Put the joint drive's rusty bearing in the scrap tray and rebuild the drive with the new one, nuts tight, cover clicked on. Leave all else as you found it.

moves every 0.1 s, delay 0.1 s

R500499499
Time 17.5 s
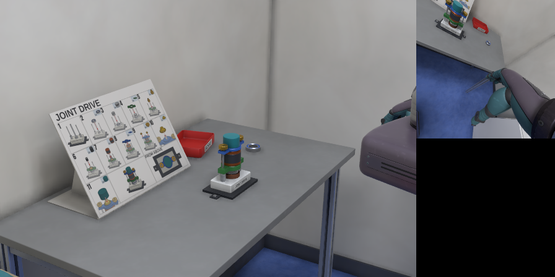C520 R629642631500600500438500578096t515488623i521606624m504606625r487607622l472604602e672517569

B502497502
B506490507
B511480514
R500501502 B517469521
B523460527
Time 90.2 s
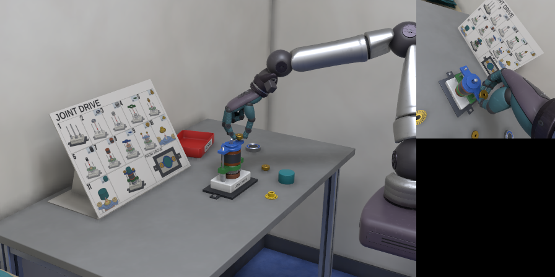C520 R522648663501600501400501498017t515530624i524561625m506562626r490541557l478541552e636583664

R501500500499429500500r500501499
R501500500499428500500e440562527
R501500500499428499500
R501501499499428499500e424535499
R501500499499440499500
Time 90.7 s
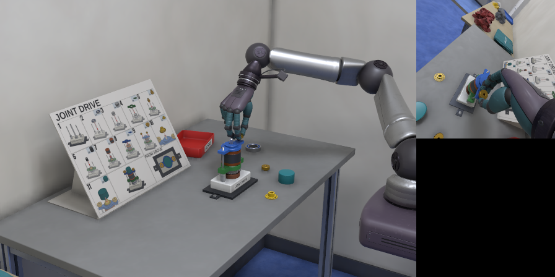C520 R522648663500600501447501415017t515530624i524562626m506562626r490542556l478542551e620613683

R501498499500462499500
R502496500
R502496500
R501497500500499499500
hold
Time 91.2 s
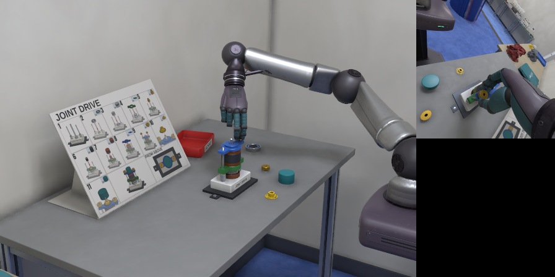C520 R522648663500600500498500400017t515530624i524561626m506562626r490542556l478542551e604618681

R501499499
hold
R501499499
R501494500
R501489501500501500500
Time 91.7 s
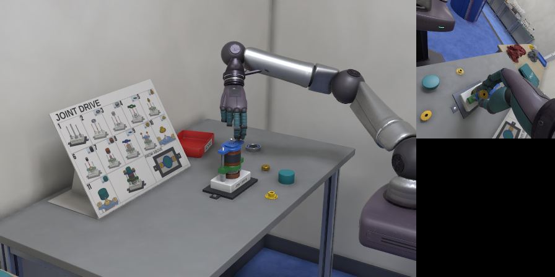C520 R522647663500600500498500400017t515530624i524561626m506562626r490542556l478542551e603618681

R503484505500507500500
R505483512500514500500
R508488521500524500500
R510496528500532500500e539495508
R512503533500538500500e547496509
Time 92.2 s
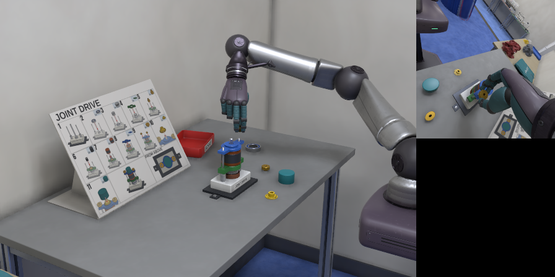C520 R523642666501600500486500401017t515530624i524561626m506562626r490542556l478542551e607615681

R513507535501540501500e551497508
R513509536501541501500e551495505
R513511535500541501500e549494502
R513511535500541500500e546493499
R513512535500541500500
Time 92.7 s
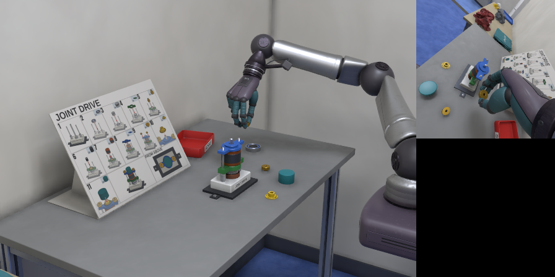C520 R528645680500600500435500424017t515530624i524561626m506562626r490542556l478542551e626613684

R512513535500541500500
R512517534500540501500
R511527531501536501500
R510538526501531501500
R507548519501524500500e516502498
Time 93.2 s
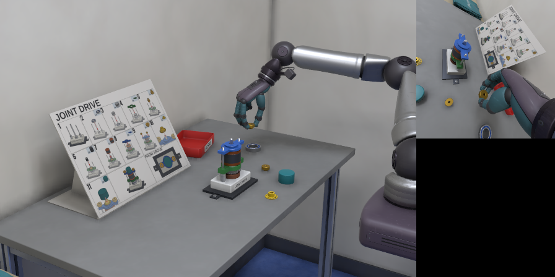C520 R533652695500600500404500471017t515530624i524561626m506562626r490542556l478542551e642607681

R505552513500517500500e509508502
R503550508500510500500e505513505
R502545504e502512505
R502537501501502500500e500512505
R501529500
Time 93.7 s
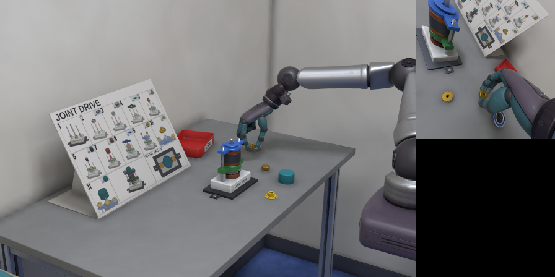C520 R535672701500600499400500495017t515530624i524561626m506562626r490542556l478542551e646610681

R501521499
R500513499
R501507499
hold
hold
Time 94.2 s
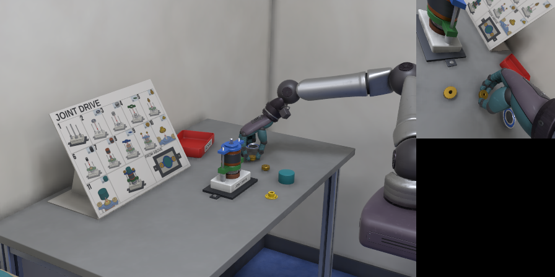C520 R535681701501600500400501496017t515530624i524561626m506562626r490542556l478542551e646613682

hold
R500499499
hold
hold
R499499498
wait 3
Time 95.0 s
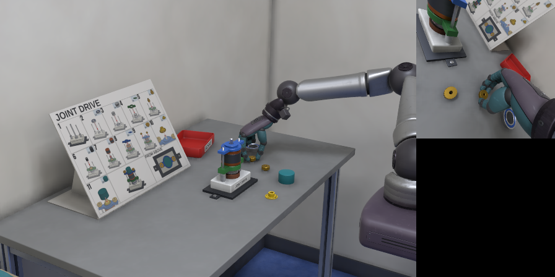C520 R535681701501600500400501496017t515530624i524561626m506562626r490542556l478542551e646613682

hold
Rt500505499i499496499m500496499
R501498499t500501500i500499500m500499500
Rt500498500i500502500m500502500
Rt500496500i500505500m500504500
Rt500490499i500512499m500512499r500499502l500499501
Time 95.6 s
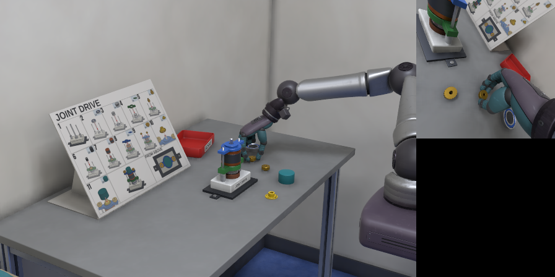C520 R535681701501600500400501496020t514528625i524563626m506563626r490542556l478542551e646613682

R500499499t500479500i499524499m500524499r500499504l500498504
Rt501477500i500526500m500526499l500499503
Ri500518500r500499506l501498503
Ri500507500m501507500l501499504
Rr500499505l501499504
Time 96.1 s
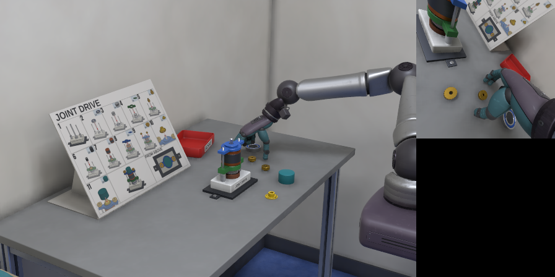C520 R535681701501600500400501496074t515503624i524592625m506592625r490541562l478539555e646613682

Rr500500502l500501503
Rr500500502l500500502
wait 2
R501496499
R501491499
R500481499
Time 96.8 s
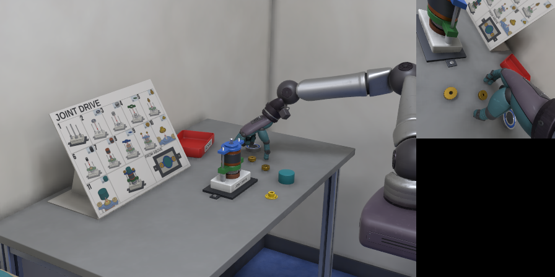C520 R535681701501600500400501496076t515502624i524592625m507592625r490540566l479539560e646613682

R500468498
R498455495e501482492
R497443489e500478490
R493438480
R489439470
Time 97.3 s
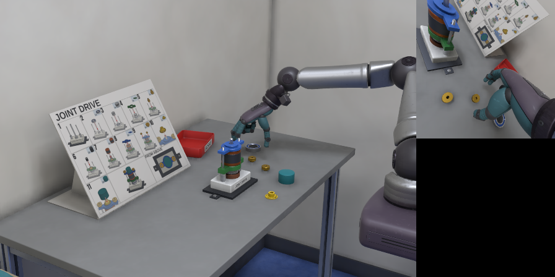C520 R534668700500600500400500496076t515502624i524592625m507592625r490540566l479539560e646607680

R485445459
R481454450
R479463443e486470481
R478473438e483472482
R477479436e481474482
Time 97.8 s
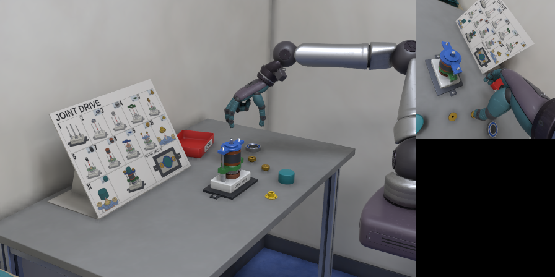C520 R528646684501600501400501496076t515502624i524592625m507592625r490540566l479539560e642593672

R478485438e480475481
R479491443e480479482
R482497451e481483485
R487506462
R492516475
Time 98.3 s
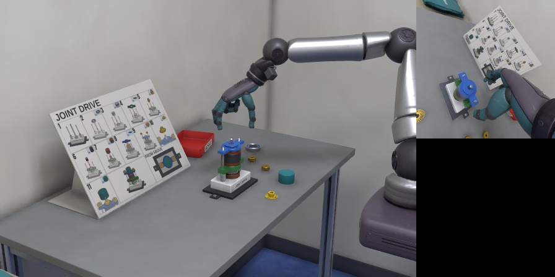C520 R518641660501600500400501496076t515502624i524592625m507592625r490540566l479539560e634584665

R496524486
R499527494
R500525498
R501519499
R501512500
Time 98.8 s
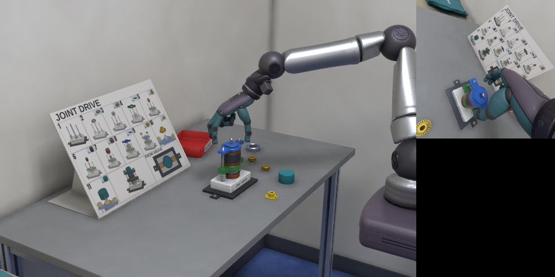C520 R516649653501600500400501496076t515502624i524592625m507592625r490540566l479539560e630582664

hold
R501501500
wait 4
R502499500
hold
hold
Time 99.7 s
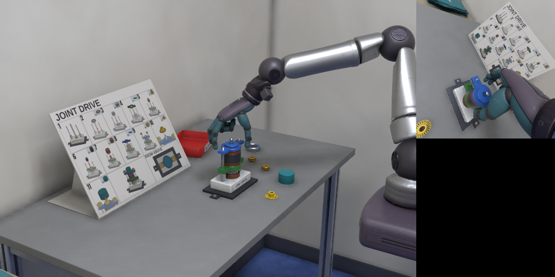C520 R516652654501600500400501496076t515502624i524592625m507592625r490540566l479539560e630583664

R501500500
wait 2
Rt500512500i500488500m500488500
R501501499
Rt500512500i500488500m500488500
Rt500502500i500499500m500499500
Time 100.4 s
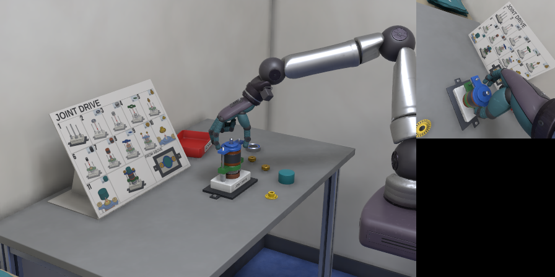C520 R516652654501600500400501496058t515510624i524583625m507583626r490540566l479539560e630583664

Rt500505500i499499500m500498499r500500498l500501499
Rt500511499i499497500m500496499r500500497l501500497
Rt501513499i499495500m500494499
R501499500t501514498i500492499m500491498r500500497l501501497
R501495500t501514498i500491499r500500497l501500497
R501489500
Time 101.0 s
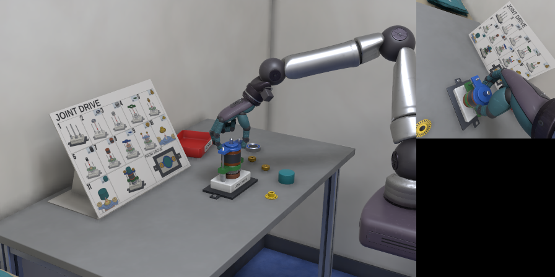C520 R516653654501600500400501496052t515514624i524580626m507581625r490540563l479539557e630583664

R501478499r500500497l500500498e504499499
R502470499l500500498
R506468500
R512473502r499501498l500501498
R526482506
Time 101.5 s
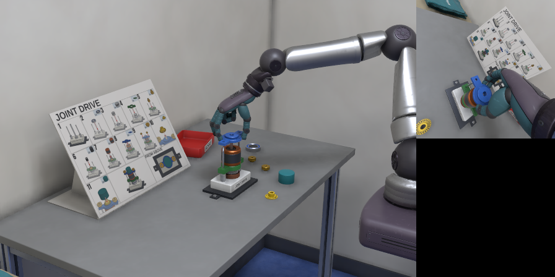C520 R517645654500600500400501496051t515514624i524580625m507580625r491540559l479539553e632582663

R540492509
R553502512t501515498m499492499r500501498l500501499
R560509513e559512498
R563517513
R561524513
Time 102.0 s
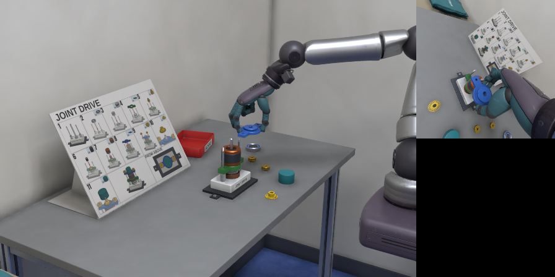C520 R532642657500600500400500496051t515514624i524580625m506580625r490542556l478541551e648582661

R555534511r500502499l500501500
R547541510
R535546507
R525548505
R515545502e508512506
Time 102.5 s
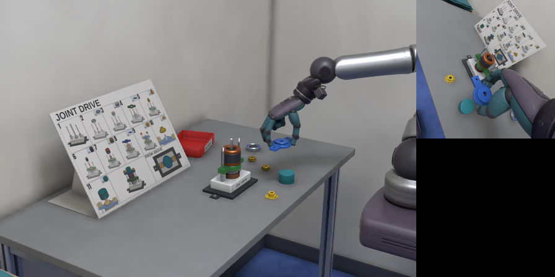C520 R554656662500600500400500496051t515514624i524580625m506580625r490543556l478542551e668590660

R509540501
R504533500500500500500
R502526499
R501518499
R501512499
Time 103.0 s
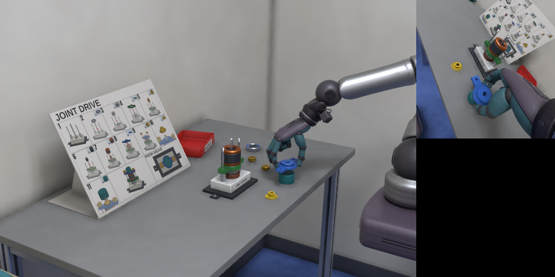C520 R558672663500600500400500496051t515514624i524580625m506580625r490543555l478542551e669594662

hold
hold
hold
hold
Rt500507500i499496500m500496500
Rt501500500i500499500m500499500
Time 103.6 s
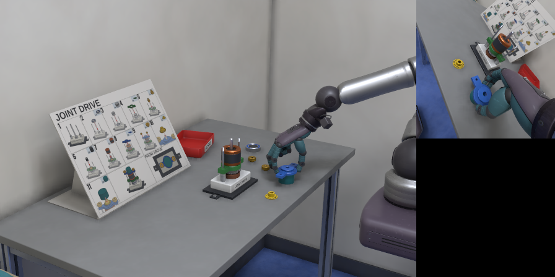C520 R558675663500600500400500496051t515514624i524580625m506580625r490543555l478542551e669594663

Rt500498500i500502500m500502500
Rt500496500i500504500m500504500
R500499499t500491500i500511500m500511500r500499502l500499501
Rt500490500r500496504l501498505
Rt500494500r500499505l500499503
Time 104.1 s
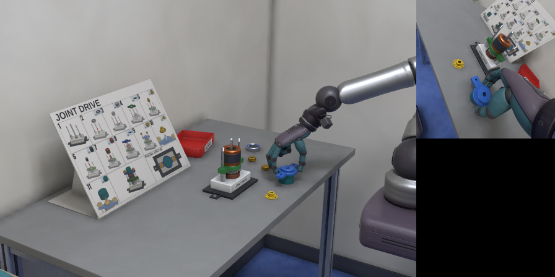C520 R558675663500600500400500496062t515508624i524585626m506585626r490543556l478542551e669594663

Rr500499503l501498505
Rr500501505l500499504
hold
R500497500l500500502
R500492500r500500502l501500501
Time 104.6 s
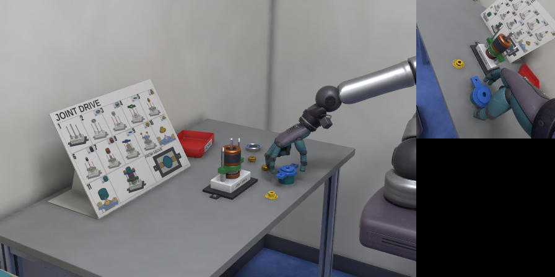C520 R558675662500600500400500496074t515502624i524591626m506591626r490541563l478539558e668594663

R500482500l501500501
R500470499r500499501
R496457498r500499501
R490447497e500492493
R480443495e489488497
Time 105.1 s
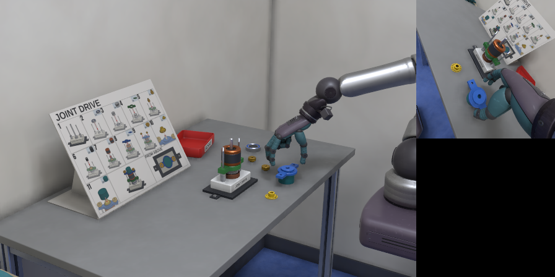C520 R558667663500600500400500496074t515502624i524591626m506591626r490541565l479539559e670593661

R468444492e475484501
R456451489
R446461486
R441471485
R439480485
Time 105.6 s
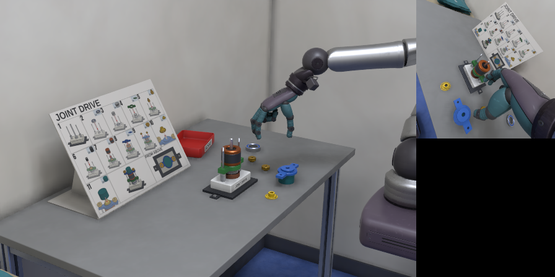C520 R544646660500600500400500496074t515502624i524591626m506591626r490540566l479539559e659586661

R442487486
R448493487
R458501489e458498504
R470510492e469502505
R482520495e479505506
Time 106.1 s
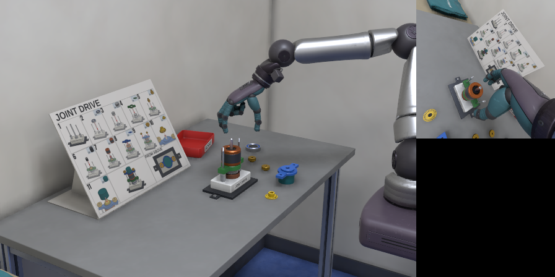C520 R521641655501600500400501496074t515502624i524591626m506591626r490540566l479539559e636581662

R491530498
R497535499
R500534500
R501527499
R501518499
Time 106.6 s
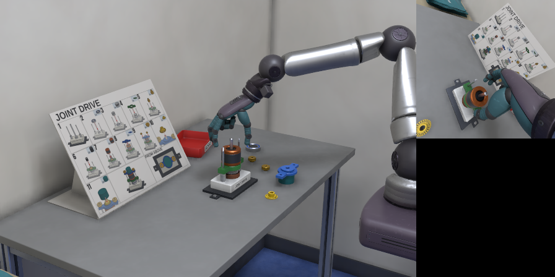C520 R516652654501600500400501496074t515502624i524591626m506591626r490540566l479539559e630583664

R501510499
R501505500
hold
hold
R501499499
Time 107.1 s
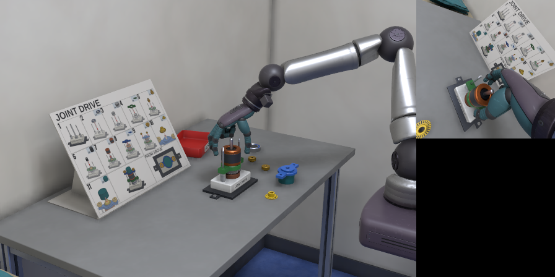C520 R516657654500600500400500496074t515502624i524591626m506591626r490540566l479539559e629583665

hold
Rt500506500i499495500m500494500
R501500500t500512500i499489500m500488500
R501501500i500489500m500488500
Rt500511500i500489500m501489500
Rt500503500i500495500m501498500
Ri500499500m500498499
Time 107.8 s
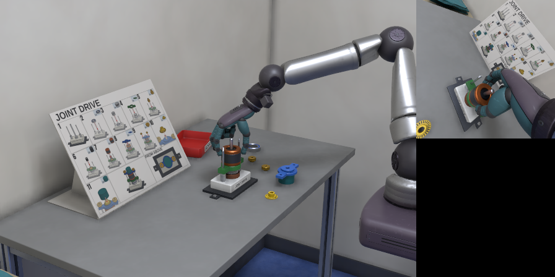C520 R516657654500600500400500496052t515513625i524580626m506580626r490540566l479539559e629583665

Rt500510499i499496499m500495498r500500498l500500498
Rt501518498i499492499m500491498r500500497
R501499499t501519497i499491499m500490498l501500497
R501495499t501521497i499489499m500488498r500500497
R501488499r500500497l501500498
R501476499m500488497l500500498
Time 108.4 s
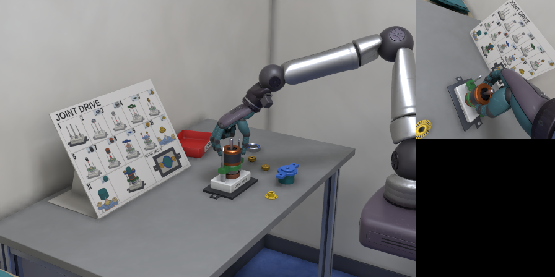C520 R516657654501600500400501496050t515514625i524579626m506579626r491540562l479539556e629583665

R501464500t502521496r500500497l500500498e506496497
R501455500e507496496
R501453500r499500497l500501498
R499456498
R497462496
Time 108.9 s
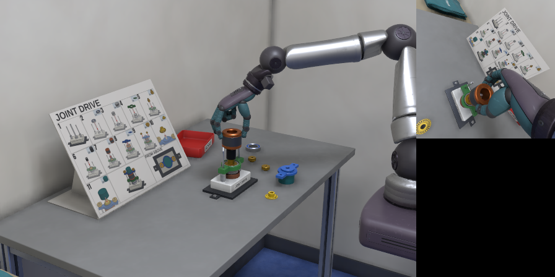C520 R516643654500600500400500496050t516514625i524579626m506578625r490540558l479540553e631582663

R489473489t501521496r500501499l500501498
R480483481
R469495470
R460504463r500501499e456498491
R455512458e449501491
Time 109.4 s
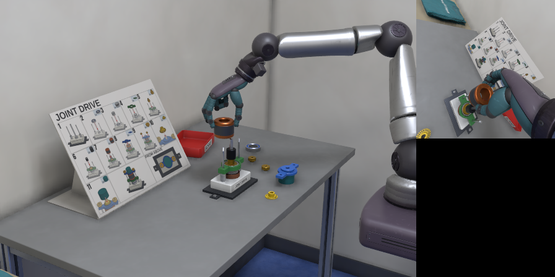C520 R509635647501600500400501496050t516514625i524579626m506578625r490541557l478541551e626579660

R453518458e446504490
R456526460r500502499l500501500e447506489
R460535463e450510489
R467544468e455513491
R474551475e460515493
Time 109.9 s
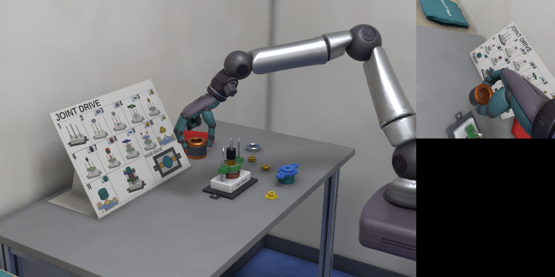C520 R490645631501600500400501496050t516514625i524579626m506578625r490543556l478542551e605580656

R482552482e468514496
R489551489e474514498
R494546493
R498540497
R499532499
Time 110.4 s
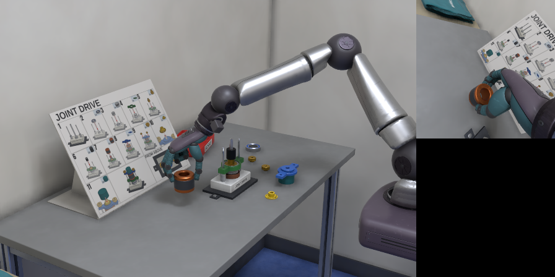C520 R483666625501600500400501496050t516514625i524579626m506578625r490543556l478542551e591586654

R501525499
R501517500
R501510500
R501504501
hold
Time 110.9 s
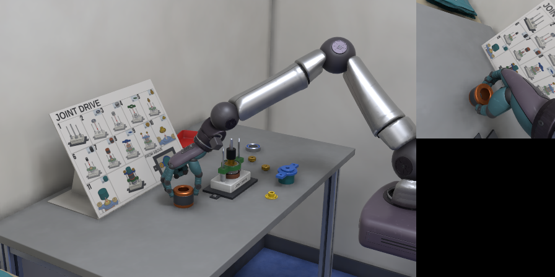C520 R482676625500600500400500496050t516514625i524579626m506578625r490543556l478542551e587588654

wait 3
R502499500t500511499i500495499m500494499
Rt499500500i500499500m500499500
Rt500498500i500502500m500502500
Rt500496500i500504500m500504500
Rt500491500i500510500m500510500r500499502l500499501
Rt500491500i499510500m500510500r500496503l501498505
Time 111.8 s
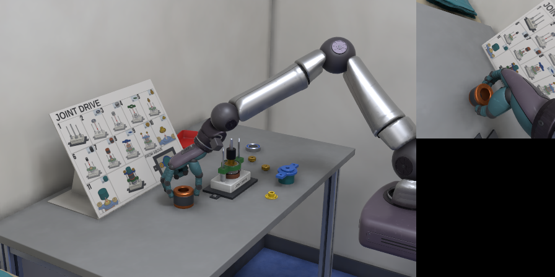C520 R483676625500600500400500496055t516511625i524581626m506581626r490543556l478542551e587588654

R501499500t500494500i499506500m500506500r500499505l500498503
Rt500499500r500499503l501498505
Rr500501505l500499504
Rr500499505l501499504
R501496500r500499505
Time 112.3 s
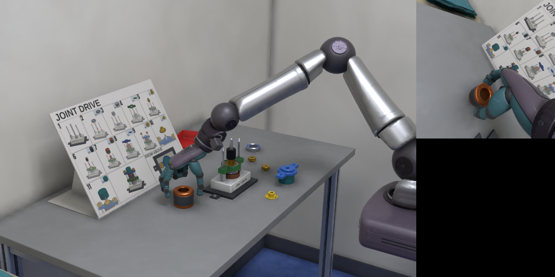C520 R483676625500600500400500496071t515504625i523590626m506590626r490541561l479539557e587588654

R501492500r500500502l500500502
R501482501r500500501l500500501
R502470501e509495503
R504457503e515492503
R508446506e522488504
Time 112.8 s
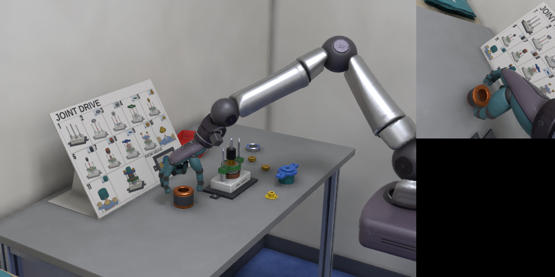C520 R483671625500600500400500496071t515504625i523590626m506590626r490540566l479539560e589587654

R516441513e530485504
R525442521e538484507
R535450530e545486509
R542460536e550489512
R547470540e553492513
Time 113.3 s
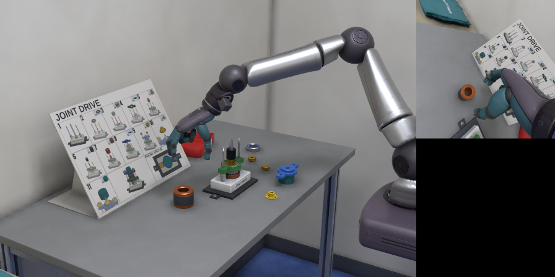C520 R489649630500600500400500496071t515504625i523590626m506590626r490540566l479539560e602581656

R549478542e554496513
R547486541e551500513
R544492538
R537500532
R529507525
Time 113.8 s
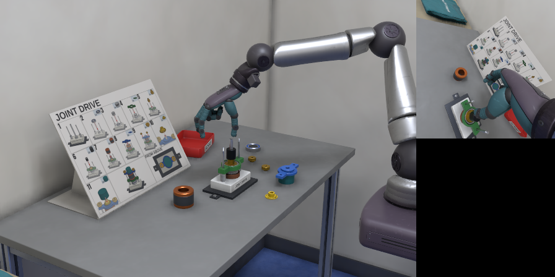C520 R508640647500600500400500496071t515504625i523590626m506590626r490540566l479539560e623579660

R520517516
R511527508
R505533504
R502532500
R501526499e496506506
